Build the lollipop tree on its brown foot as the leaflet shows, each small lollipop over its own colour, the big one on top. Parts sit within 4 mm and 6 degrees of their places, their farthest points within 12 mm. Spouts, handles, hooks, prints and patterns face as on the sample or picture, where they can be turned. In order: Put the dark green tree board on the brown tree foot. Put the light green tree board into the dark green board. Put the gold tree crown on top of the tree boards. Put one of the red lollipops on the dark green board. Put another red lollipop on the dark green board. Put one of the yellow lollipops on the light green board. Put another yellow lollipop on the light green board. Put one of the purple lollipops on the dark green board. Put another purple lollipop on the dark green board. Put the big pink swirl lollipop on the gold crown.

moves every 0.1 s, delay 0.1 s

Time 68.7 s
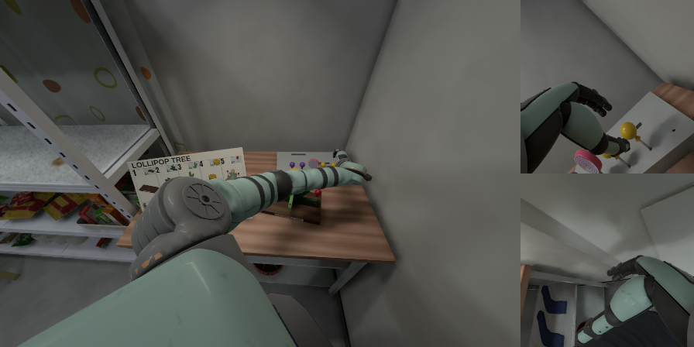C544 R561647202489527596573567489081t513490603i518589604m503590605e501586117 L582633399505585553492553416047t512491605i517431605m504431606e508594333 E556542

hold
L498499499
hold
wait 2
L500503503t500494500i500505500m500505500
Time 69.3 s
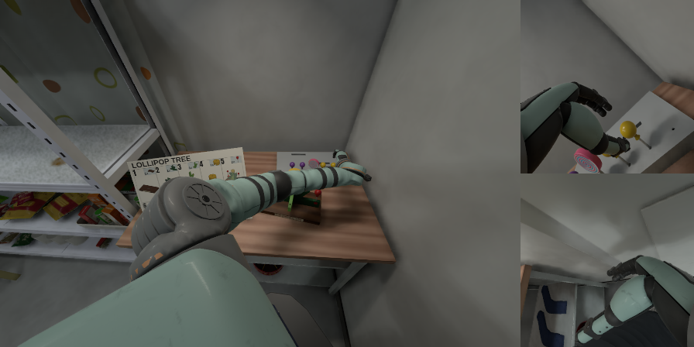C544 R561647202489527596573567489081t513490603i518589604m503590605e501586117 L582634399505585553492553416047t513491605i517431605m504431606e507594333 E556542

L500509507
L500513509i500505500m500506500
L500513510t500495500i500505500m500506500
L500511508t500495500i500505500m500506500
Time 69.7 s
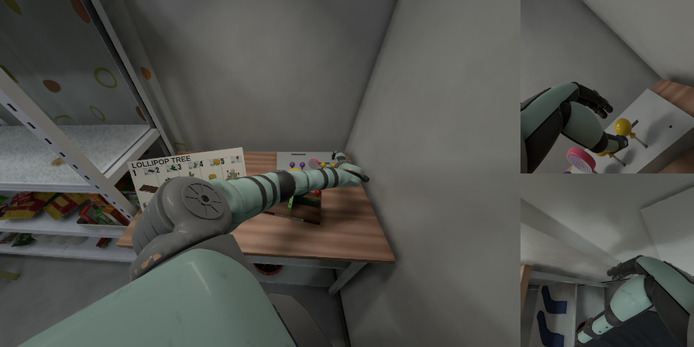C544 R561647202489527596573567489081t513490603i518589604m503590605e501586117 L582638402505585553492553416038t513486605i517436605m504436606e511593332 E556542

L500507506i500505500m500506500
L500503503t500495500i500505500m500506500
Lt500495500i500505500m500506500
Lt500494500i500505500m500506500
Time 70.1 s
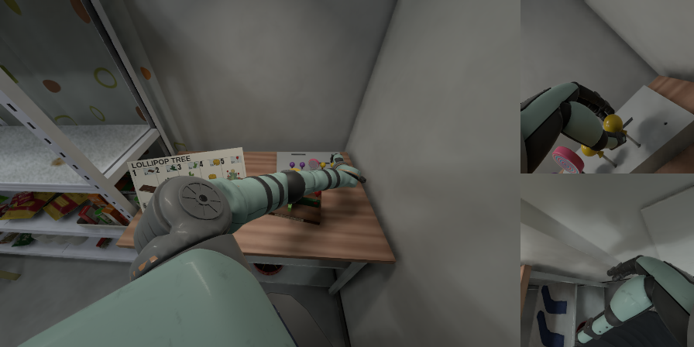C544 R561647202489527596573567489081t513490603i518589604m503590605e501586117 L582642405505585553492553416026t513481605i517442605m504443606e516591329 E556542

Lt500499500i500505500
Lt500497499i500502500m500502499
Lt500491497i500504498m500503498
Lt501485496i500506498m500504498
